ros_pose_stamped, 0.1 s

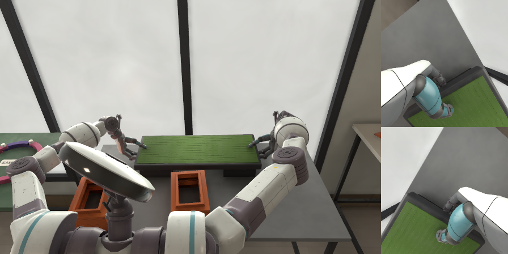R 883 -519 82, 0 88 -47, 0 -47 -88, 44, tips 22 23 153, 30 87 155, 6 88 155. L 884 116 79, 0 -88 -47, 0 -47 88, 45, tips 21 -19 153, 30 -84 155, 6 -84 155. Base. Camera -309 -233 1065, 82 4 -57, 3 -100 -4
right_pose: {position: {x: 0.8829, y: -0.5195, z: 0.0817}, orientation: {x: -0.858, y: 0.000, z: 0.002, w: 0.514}}
right_gripper: {position: 0.0443}
right_thumb: {thumb_x: 0.0216, thumb_y: 0.0228, thumb_z: 0.1533}
right_index: {index_x: 0.0298, index_y: 0.0868, index_z: 0.1555}
right_middle: {middle_x: 0.0060, middle_y: 0.0880, middle_z: 0.1549}
left_pose: {position: {x: 0.8840, y: 0.1162, z: 0.0787}, orientation: {x: 0.858, y: 0.002, z: 0.000, w: 0.514}}
left_gripper: {position: 0.0447}
left_thumb: {thumb_x: 0.0215, thumb_y: -0.0189, thumb_z: 0.1533}
left_index: {index_x: 0.0300, index_y: -0.0840, index_z: 0.1550}
left_middle: {middle_x: 0.0062, middle_y: -0.0840, middle_z: 0.1550}
base: {forward: 0.0000, left: 0.0000, turn_left: 0.000}

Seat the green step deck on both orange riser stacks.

right_pose: {position: {x: 0.8828, y: -0.5181, z: 0.0834}, orientation: {x: -0.858, y: -0.001, z: 0.002, w: 0.513}}
right_gripper: {position: 0.0266}
right_thumb: {thumb_x: 0.0236, thumb_y: 0.0488, thumb_z: 0.1473}
right_index: {index_x: 0.0298, index_y: 0.0740, index_z: 0.1514}
right_middle: {middle_x: 0.0060, middle_y: 0.0821, middle_z: 0.1523}
left_pose: {position: {x: 0.8838, y: 0.1153, z: 0.0806}, orientation: {x: 0.858, y: 0.002, z: 0.000, w: 0.514}}
left_gripper: {position: 0.0270}
left_thumb: {thumb_x: 0.0235, thumb_y: -0.0490, thumb_z: 0.1473}
left_index: {index_x: 0.0300, index_y: -0.0743, index_z: 0.1509}
left_middle: {middle_x: 0.0062, middle_y: -0.0820, middle_z: 0.1524}
base: {forward: 0.0001, left: -0.0001, turn_left: 0.000}
